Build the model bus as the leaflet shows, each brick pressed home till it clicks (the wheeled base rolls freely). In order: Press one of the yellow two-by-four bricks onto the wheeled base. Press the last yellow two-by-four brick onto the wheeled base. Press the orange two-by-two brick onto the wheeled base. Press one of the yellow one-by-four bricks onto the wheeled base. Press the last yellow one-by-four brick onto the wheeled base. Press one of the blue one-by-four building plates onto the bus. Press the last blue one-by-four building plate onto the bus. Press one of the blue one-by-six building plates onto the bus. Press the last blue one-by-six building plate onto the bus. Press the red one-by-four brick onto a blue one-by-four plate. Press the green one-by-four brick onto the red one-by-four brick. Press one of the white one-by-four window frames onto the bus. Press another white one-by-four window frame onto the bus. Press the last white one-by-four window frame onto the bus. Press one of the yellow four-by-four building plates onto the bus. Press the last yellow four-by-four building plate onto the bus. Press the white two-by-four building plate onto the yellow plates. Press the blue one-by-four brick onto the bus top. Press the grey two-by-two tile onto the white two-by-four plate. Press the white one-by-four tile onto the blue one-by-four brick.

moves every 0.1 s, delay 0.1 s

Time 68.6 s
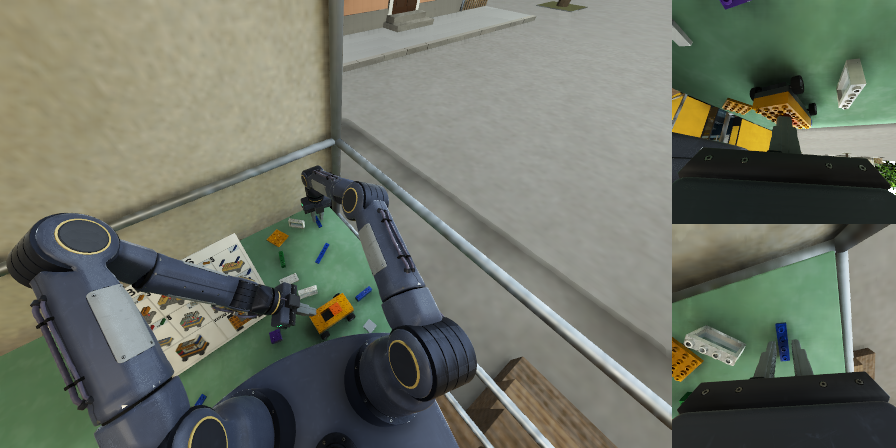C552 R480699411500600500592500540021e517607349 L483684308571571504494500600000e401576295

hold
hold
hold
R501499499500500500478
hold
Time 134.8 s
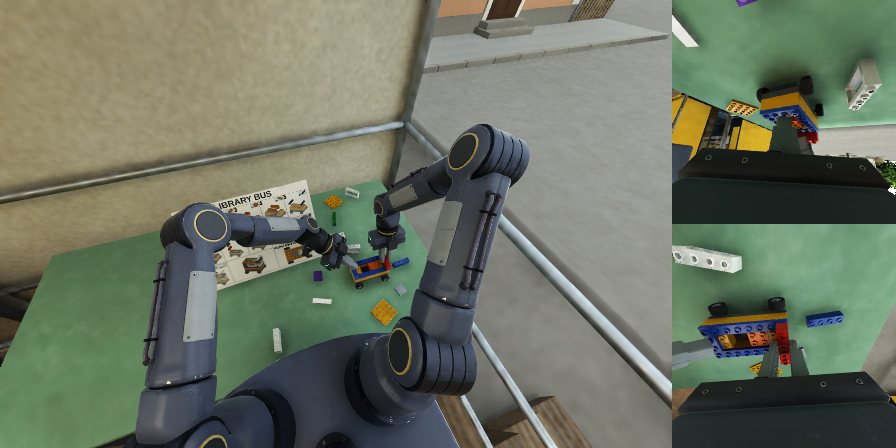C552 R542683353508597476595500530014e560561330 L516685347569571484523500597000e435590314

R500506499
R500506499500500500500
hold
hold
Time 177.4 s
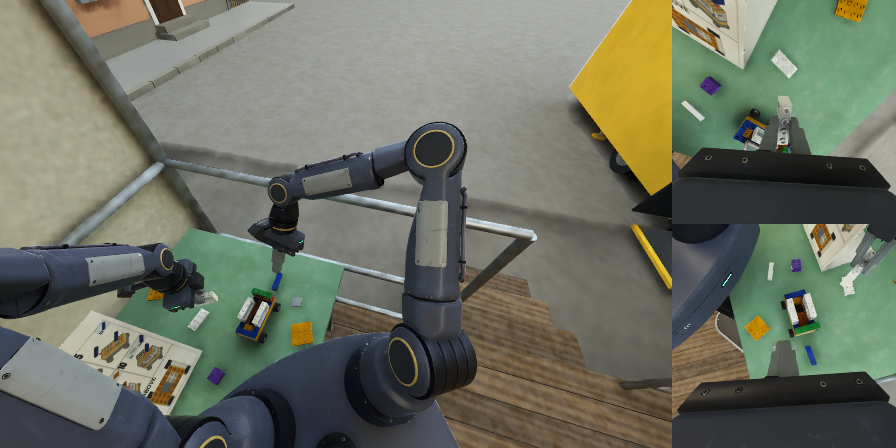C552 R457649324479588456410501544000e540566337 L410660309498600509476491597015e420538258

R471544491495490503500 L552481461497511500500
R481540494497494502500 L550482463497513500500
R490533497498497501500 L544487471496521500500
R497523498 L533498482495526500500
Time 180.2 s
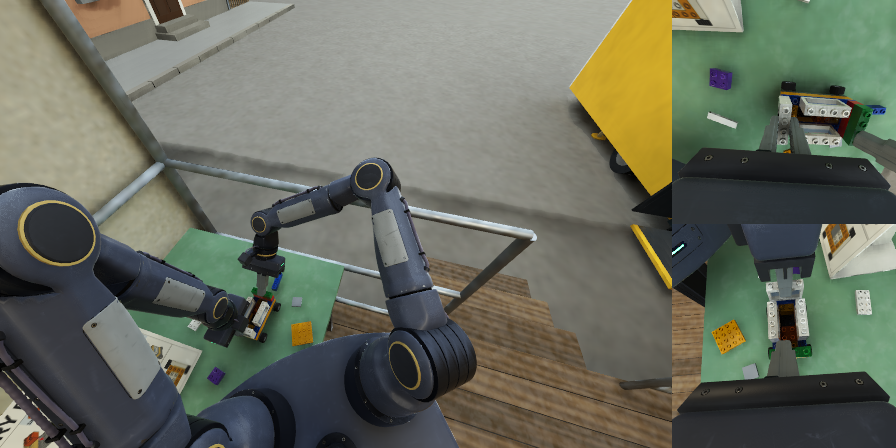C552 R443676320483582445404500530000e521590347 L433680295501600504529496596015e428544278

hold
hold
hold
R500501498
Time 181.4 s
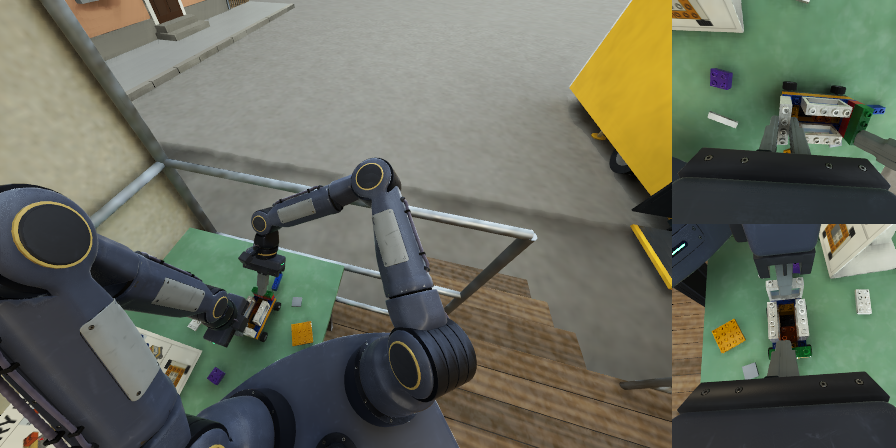C552 R443675320483582445404500529000e522590347 L433679295501600504529496596015e429544277

L500502499
L500503499
L500505499
hold
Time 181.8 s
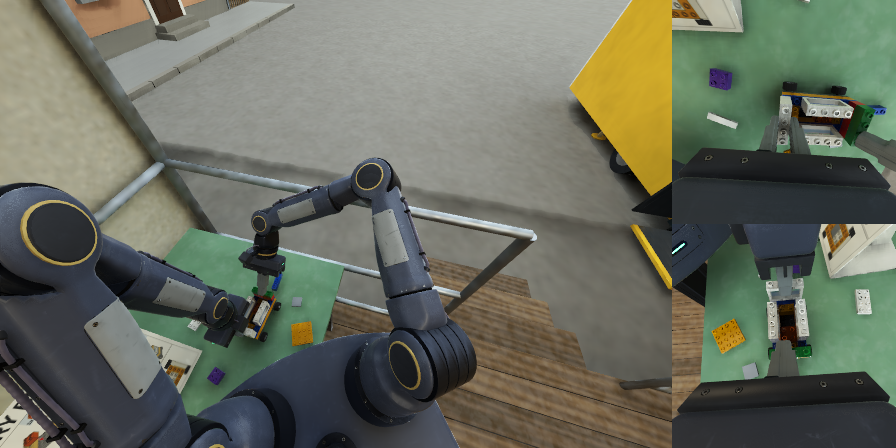C552 R443675320483582445404500529000e522590347 L433680295501600504529496596015e429544278

hold
L500502499
L500500499
L500499499
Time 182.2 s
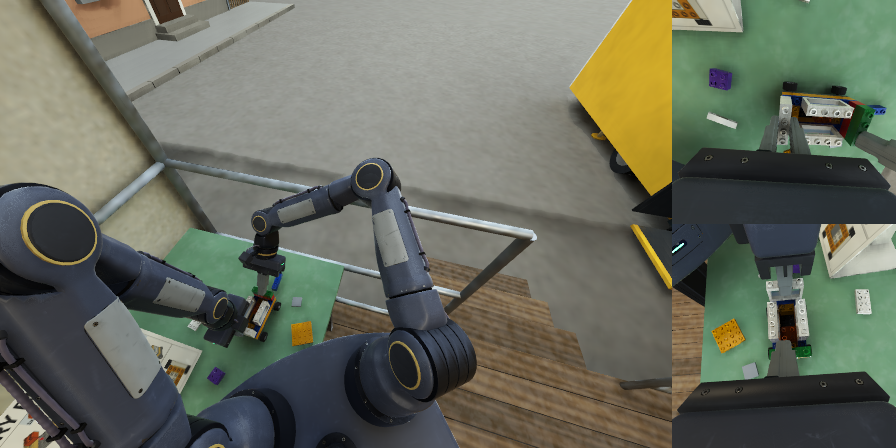C552 R443675320483582445404500529000e522590347 L433680295501600504529496596015e428544278

hold
hold
L501498499
L501497500500499500500
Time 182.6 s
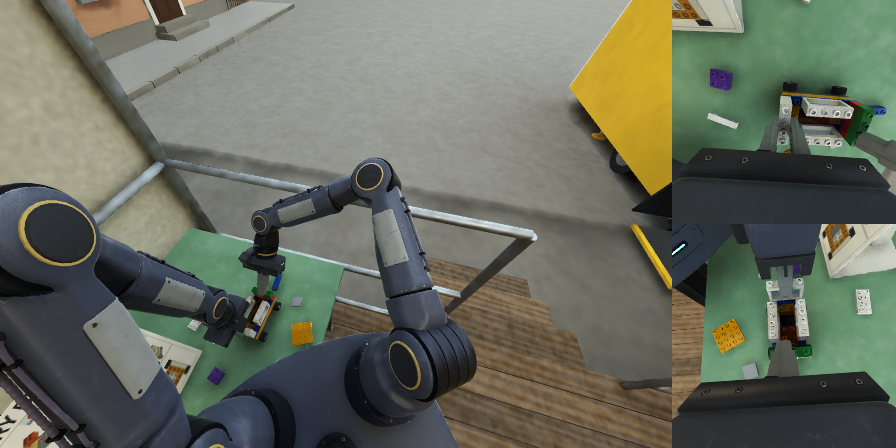C552 R443675320483582445404500529000e522590347 L433680295501600504529496596015e429544278

R501498499 L501497500
R501496499
R500495499 L500498499
hold
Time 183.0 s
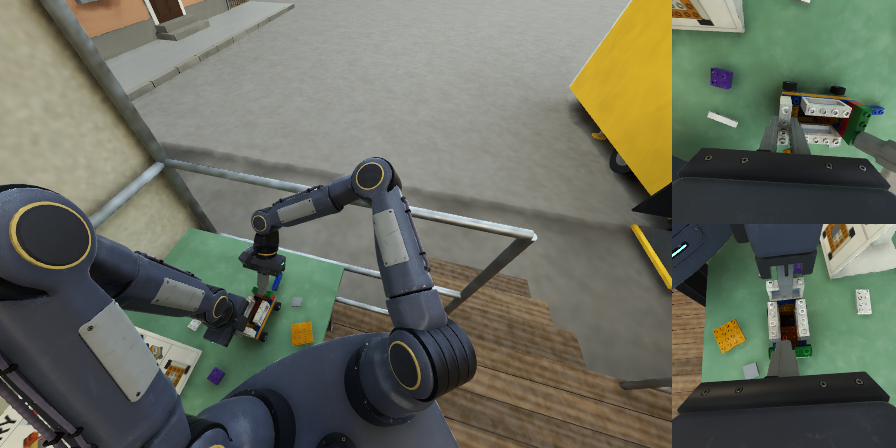C552 R444675320483582445404500530000e522590347 L434679295501600503528496596015e429544276

hold
L501500499
R501500500
hold
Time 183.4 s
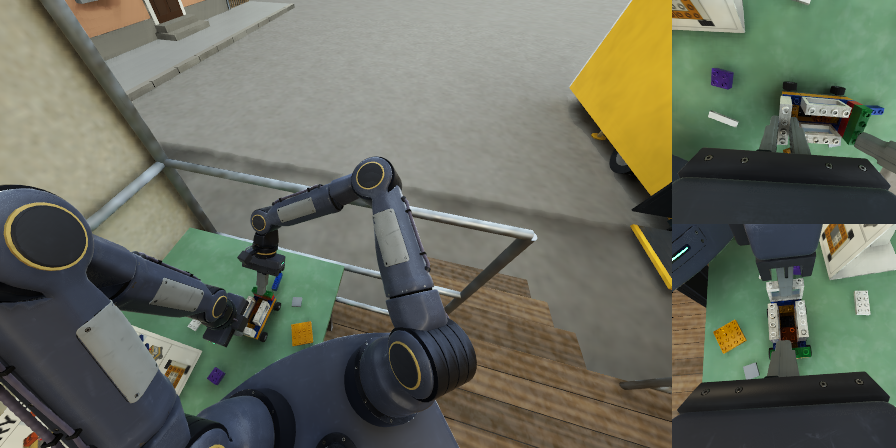C552 R443674320483582445404500529000e522589347 L433678295501600503528496596015e428543276

R501500500
R501500500
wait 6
R501500500 L501500501498501501500
R501501500 L502500502497502501500
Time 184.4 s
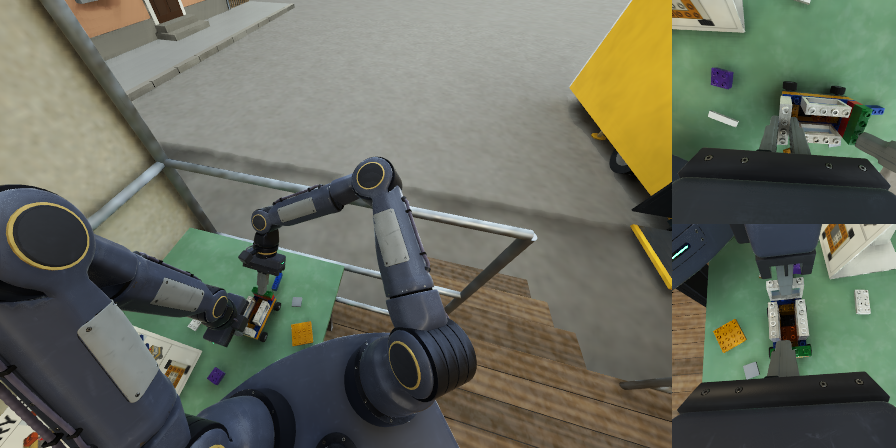C552 R444674320483582445404500530000e522589347 L434678295501600503528496596015e428543276

L502501502498501501500
R500501499
R500501499 L500502500
hold
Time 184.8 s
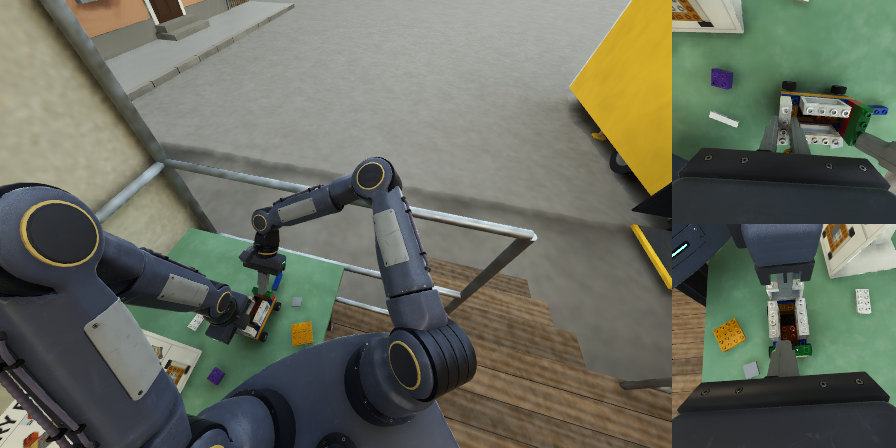C552 R444675320483582445404500529000e522590347 L434679296500600500529500596015e429544278

R500501500 L500502499
R500501499 L501503499
R501501499 L501504498
R501502499 L500505499
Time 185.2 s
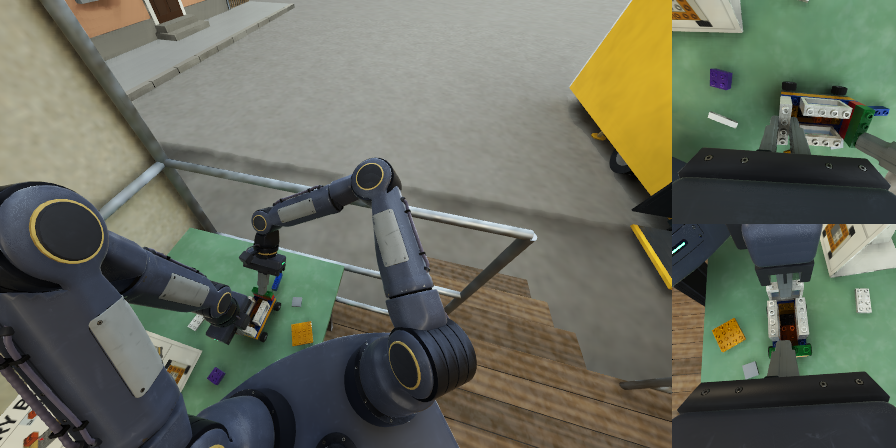C552 R444675321483582445404500529000e522590347 L434680296500600501529500596015e430545279

hold
L500503499
hold
hold
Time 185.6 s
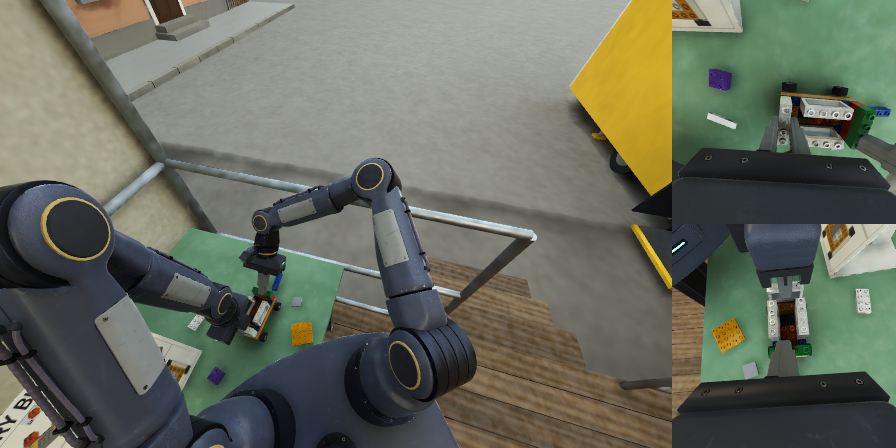C552 R443676321483582445404500530000e522590347 L434681296500600501529499596015e430545280

L501501499
L501500500500500500510
L501499500500500500505
hold
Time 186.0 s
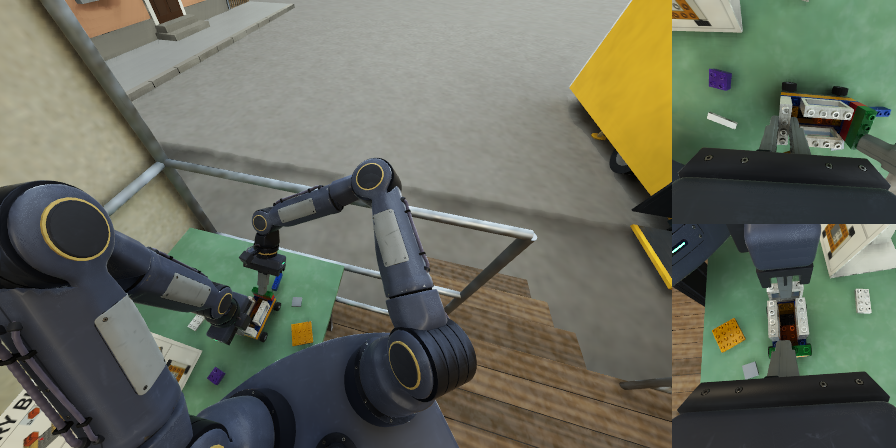C552 R444675321483582445404500529000e522590347 L434681296500600501529500596015e430545280

hold
hold
hold
L500500499
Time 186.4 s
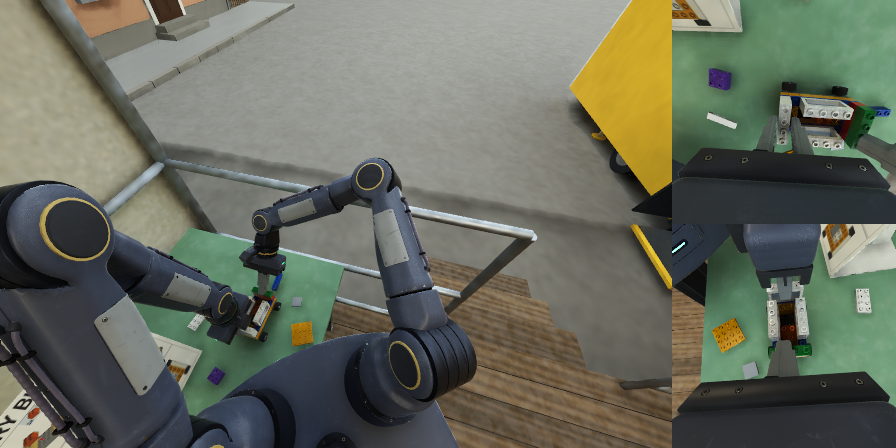C552 R444675321483582445404500529000e522590347 L434681296500600500529500596020e430545280

hold
hold
hold
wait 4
L500473499
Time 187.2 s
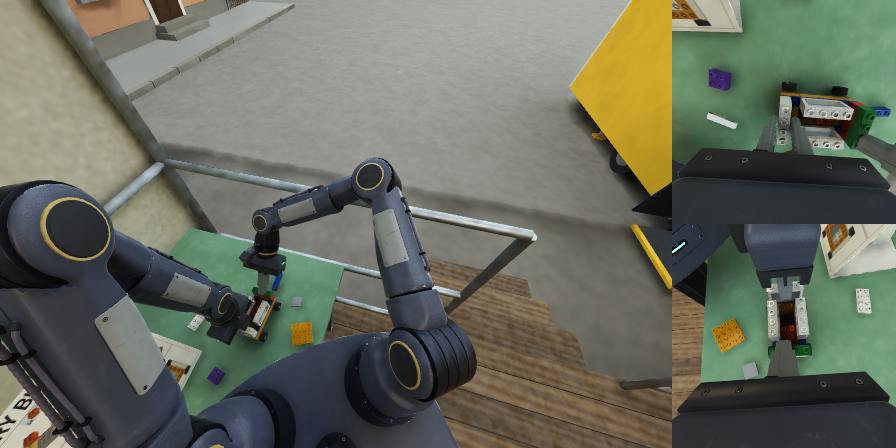C552 R444675321483582445404500529000e522590347 L434681296500600501529499596020e430545280

R501500499 L500446499
R504492496502498500500 L500433498
R509483492505496499540 L497437497499502500500
R522486483512490497540e504469489 L483444491499509500500
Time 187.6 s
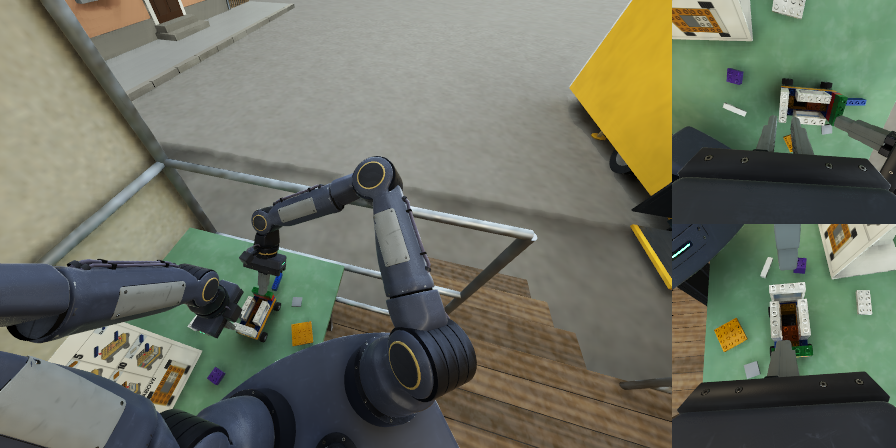C552 R445673320484583446404500528000e523589347 L433660296500600501530499595020e425536257

R536497474520484496540 L466453484500518500500
R542511469524481497540 L452468477500524500500
R542521469525481498540 L445480474499528501500
R539530472523483499540 L446492474499528501500
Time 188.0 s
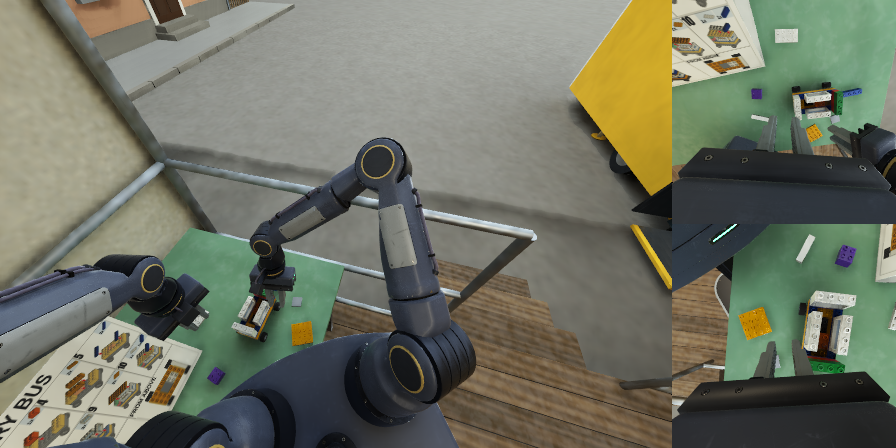C552 R459674309498595470400499505029e523573340 L418643289501600501554499584020e418535230

R534535476520485500533 L453501478499524501500
R526537480516488501500 L468509484499517501500
R518535486511491501500 L482514491499509501500
R510529493506495501500 L493510496500504501500
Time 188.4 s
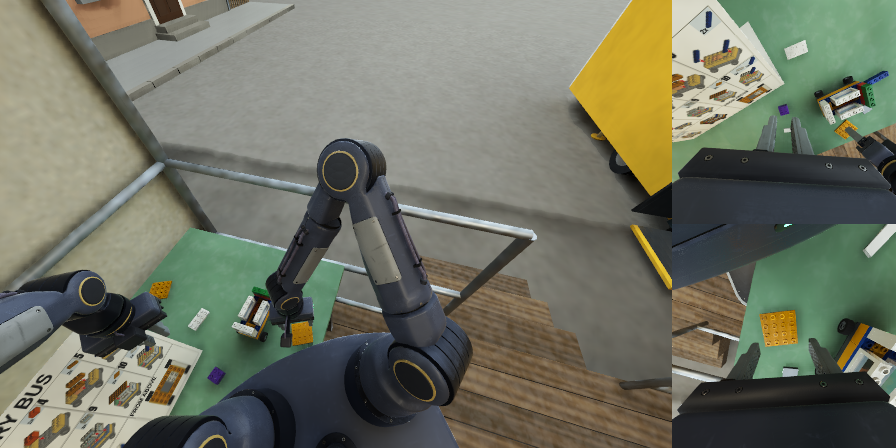C552 R472690300501600497401500485069e507564327 L402644282501600500577499564020e417536222

R505520497e478511493
R503511498e490508500 L501500499
hold
R500500500
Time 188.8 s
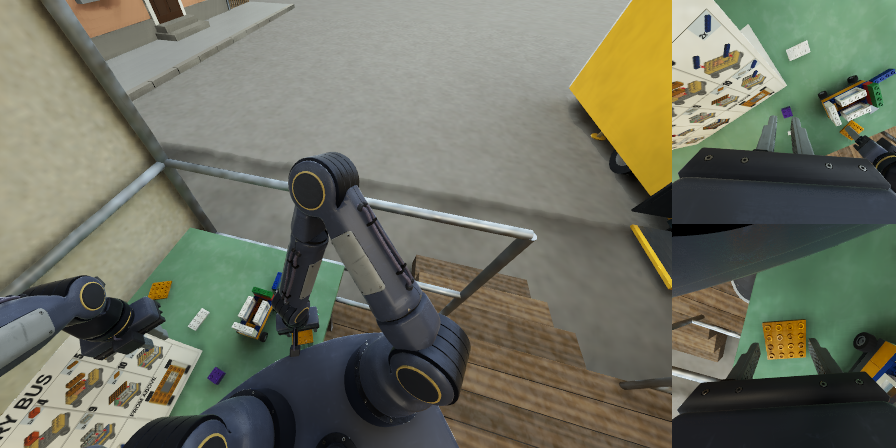C552 R473697299500600500402500482069e495567322 L400646281500600501578500563020e417536224

L501499499
hold
R500504499
R500508498500501500500
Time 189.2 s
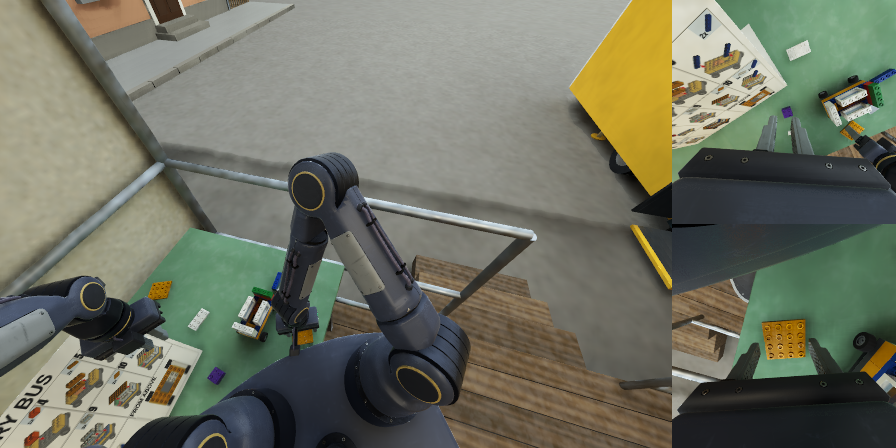C552 R473697299500600500402500482069e495567322 L400646281500600500578500563020e417536224

R500508498
R500505500
R501503500
R501501500
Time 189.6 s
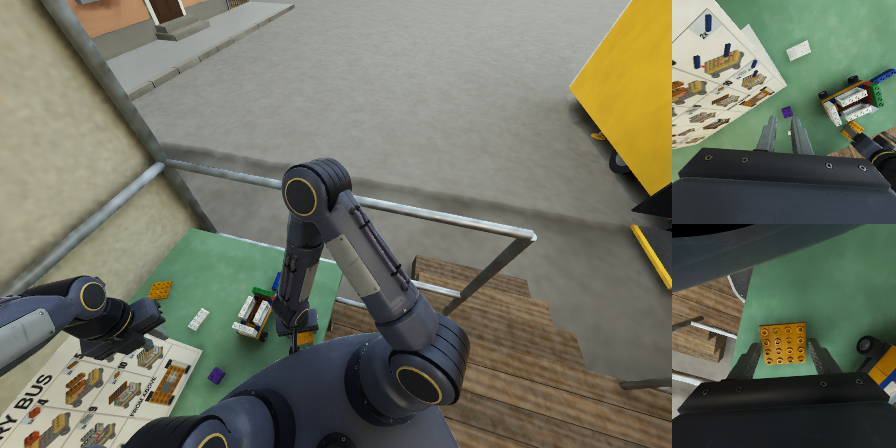C552 R473700298500600500401500483069e492569322 L400646281500600500578500563020e417536224

hold
R501499500500500500460
R501499499500500500460
R501499499500500501460
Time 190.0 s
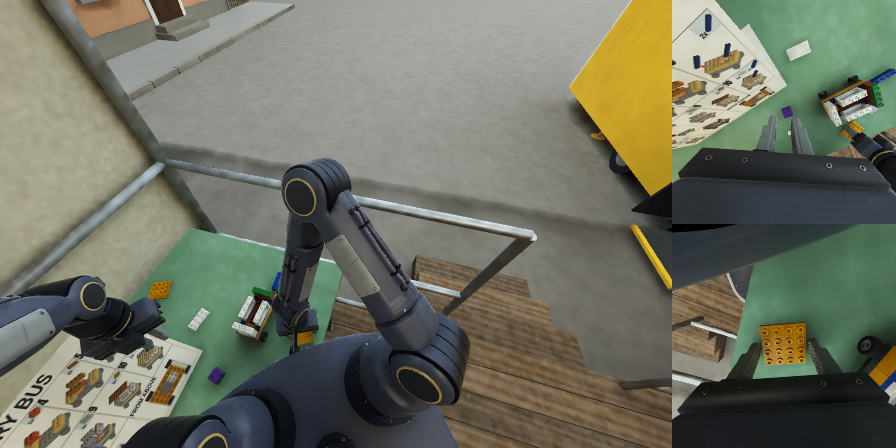C552 R473701298500600500401500483069e492570322 L400646281500600500578500563020e417536224

hold
R501500500500500500460
R500500500500500500490
R501500500500500500490
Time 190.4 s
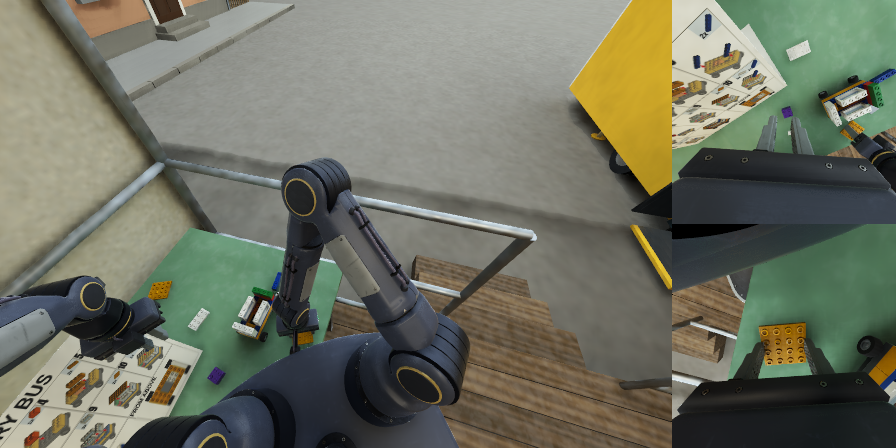C552 R473700298500600500401500483057e492570322 L400646281500600500578500563020e417536224

R501500499500500500490
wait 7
R501500499
hold
hold
R500488500
R498474501500501500500
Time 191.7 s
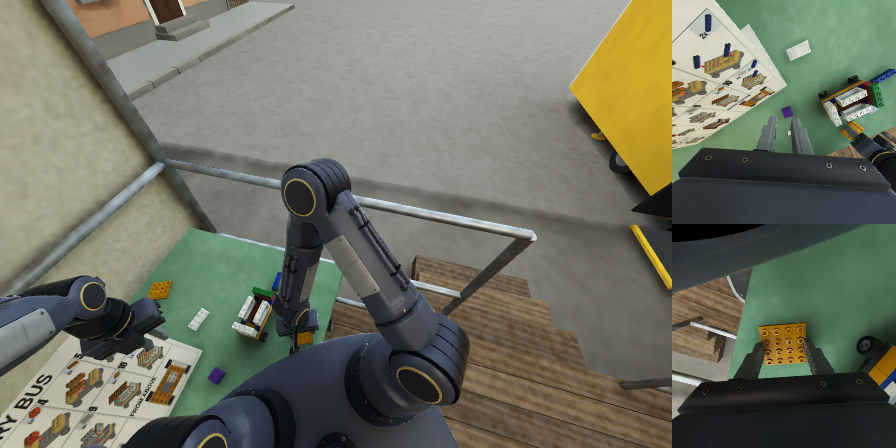C552 R473700298500600500401500483057e492570321 L400646281500600500578500563020e417536224

R492461505500504500500
R484453510500508500500
R474455515500511500500
R465459520500514500500
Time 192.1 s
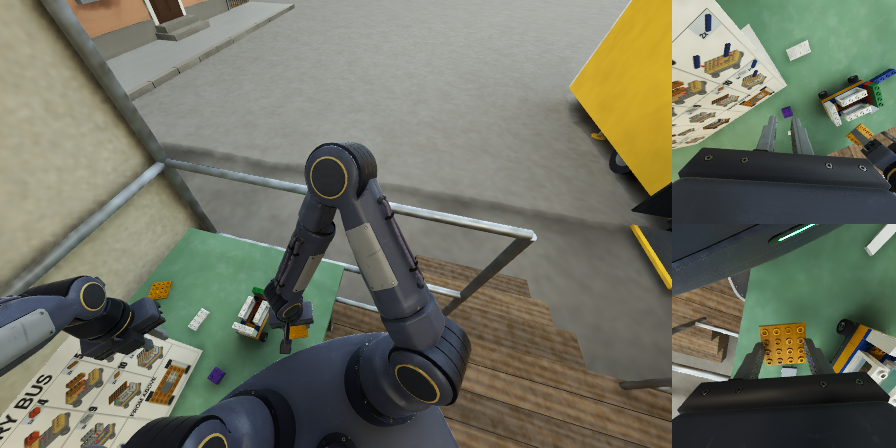C552 R469686301500600500401500489057e504561323 L400646281500600500578500563020e417536224

R459468524500517500500
R455475526500519500500
R457487525500518500500
R463497522500515500500
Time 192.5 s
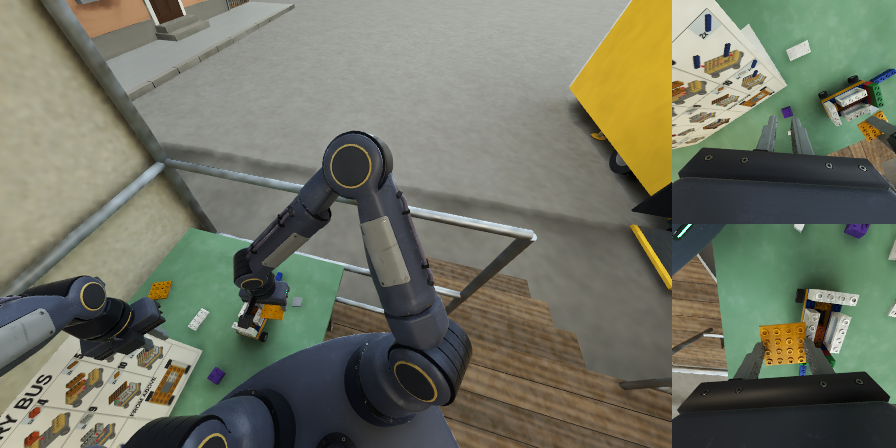C552 R452671310500600500401500513057e508559324 L400646281500600500578500563020e417536224

R476507515500510500500
R488511507501505501500
R496510502501502501500
R500505500
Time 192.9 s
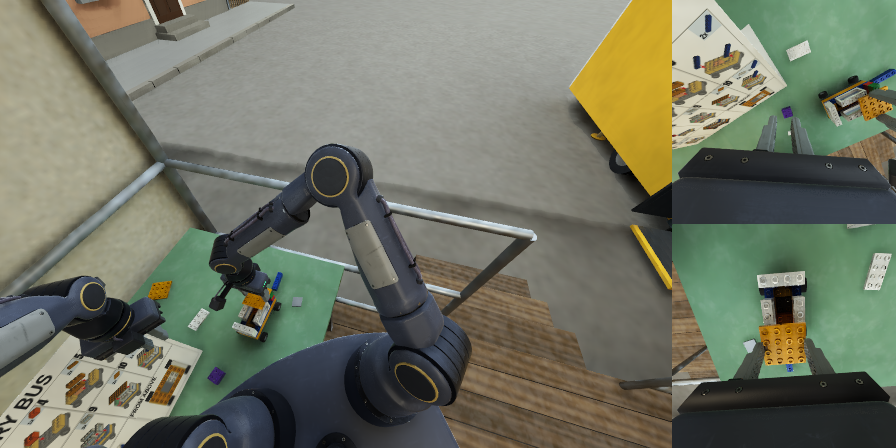C552 R441673317500600499404501529057e501565325 L400646281500600500578500563020e418536224

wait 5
R501499500
hold
hold
hold
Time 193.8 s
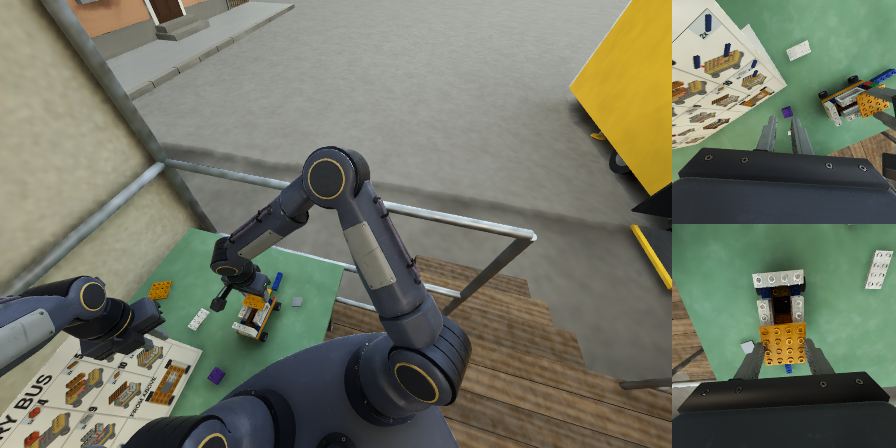C552 R440674317500600500404500529057e500566325 L400646281500600500578500563020e417536224

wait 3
R501500499
R501501499500501500500
R501501499
R501501499
R501502499
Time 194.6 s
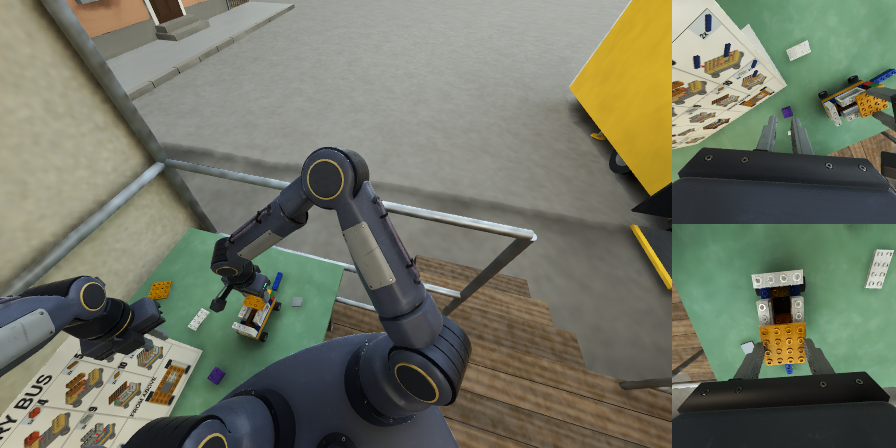C552 R440675317500600500405500530057e500566325 L400646281500600500578500563020e417536224

R502503499
R502504500
R503506500
R503508500
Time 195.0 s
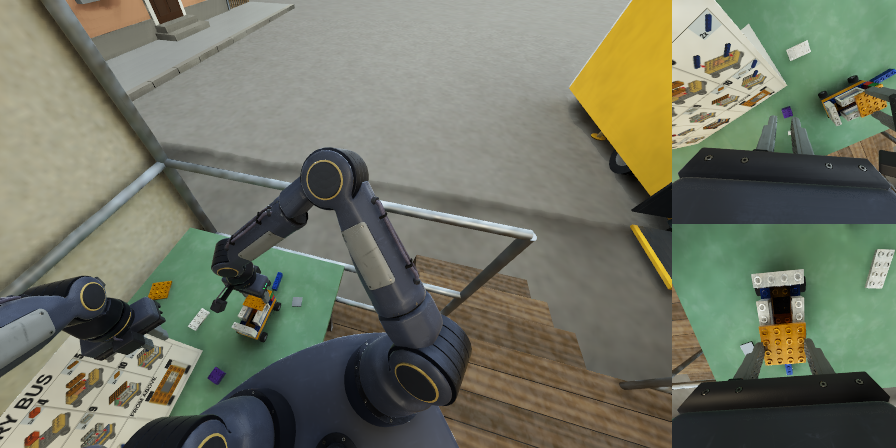C552 R440676317500600500404500530057e500566325 L400646281500600501578500563020e417536224

R504510499
R504513499
R505513499499500499500
R505512500
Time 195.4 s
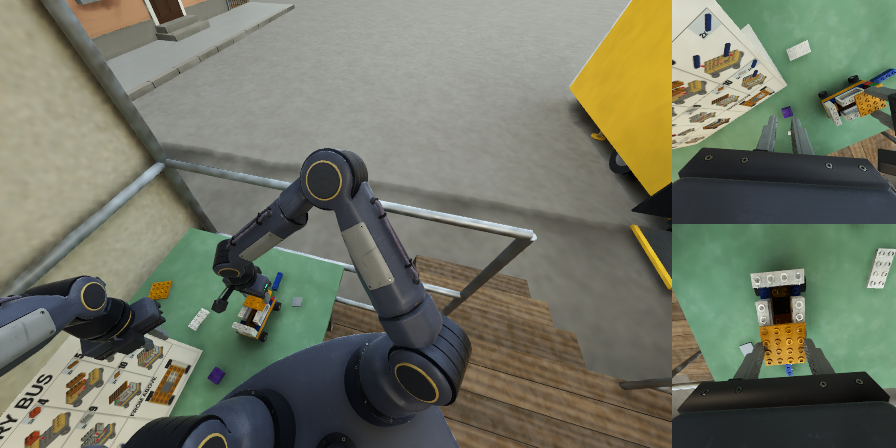C552 R440677318500600500404500530057e499567325 L400646281500600500578500563020e417536225

hold
R505512499
hold
hold
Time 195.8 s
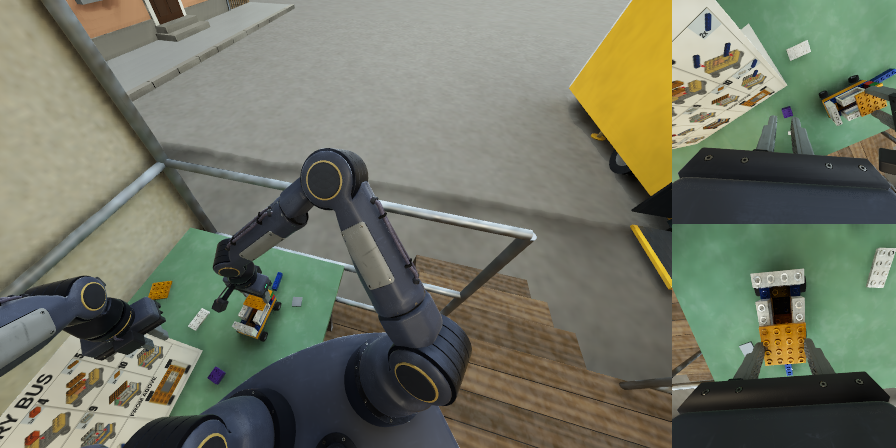C552 R440677318499600500404500530057e500567326 L400646281500600500578500563020e417536225

R503506498500500499500
R501500498500500500510
R501499499500500500505
R501499499
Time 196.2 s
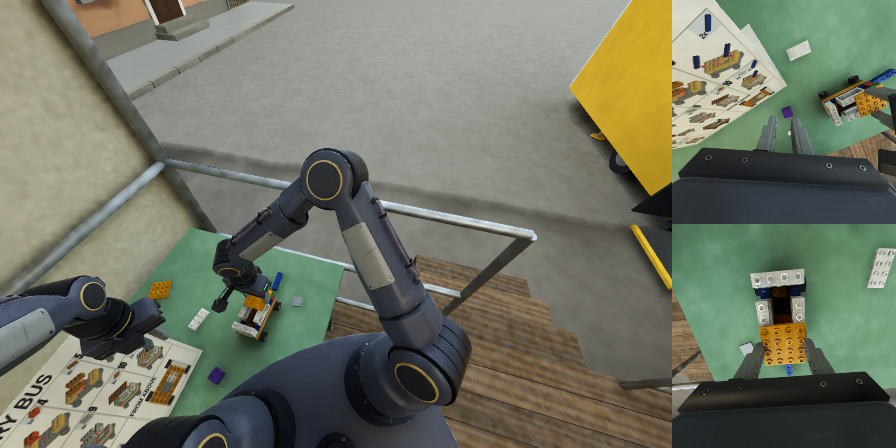C552 R441676317499600500405499530057e500567325 L400646281500600500578500563020e417536224

hold
hold
hold
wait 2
R503487500500501500500 L499491505500494500500
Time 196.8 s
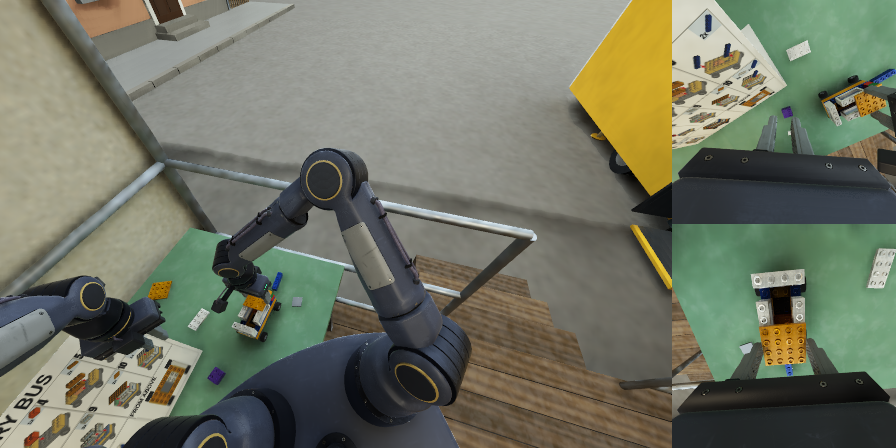C552 R441676317500600500404500530062e500567325 L400646281500600500578500563020e417536224

R507475500500504500500 L494484513500487500540
R520466502500514500500 L483485526500478500540
R534464505500524500500 L472492537500472500540
R544468508500530500500 L464502541500471500540
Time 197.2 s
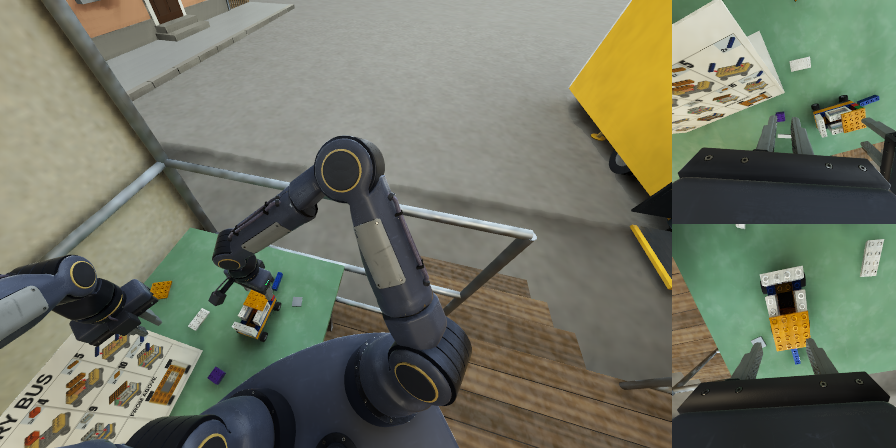C552 R446666318500600500410500543062e506560324 L395641289500600500561500579020e417535228

R550473508500534500500 L460509541500473500540
R551479507500536500500 L459515539500477501529
R552482507500537499500 L458519538500479501500
R551487507499536499500 L459523535501482501500
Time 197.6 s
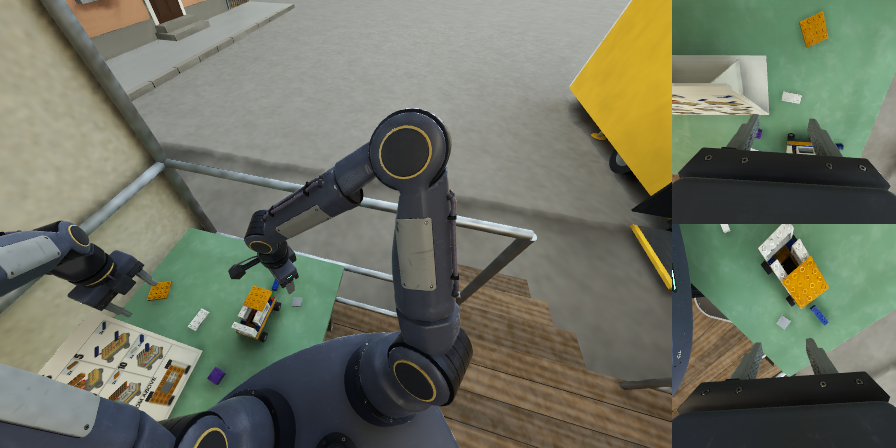C552 R466655321499600501441499581062e524547316 L378646306500600499528501596070e414538253

R552489507499536499500 L458527534501483501500
R552492507500536499500 L461531532501485501500
R551495507500535500500 L463536530501486500500
R545499506500531500500 L466540527501488500500
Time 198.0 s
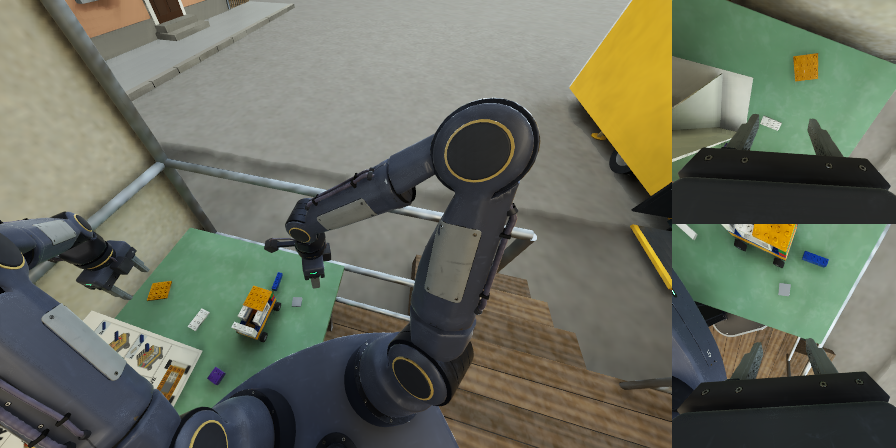C552 R488651324500600500491500600062e541540307 L361658321500600499504501600070e406551274

R538503505499526499500 L469544524501490501500
R526508504500518499500 L473549520501492501500
R514512502500510500500 L479552515501494501500
R506508500500504500500 L486550510501496501500
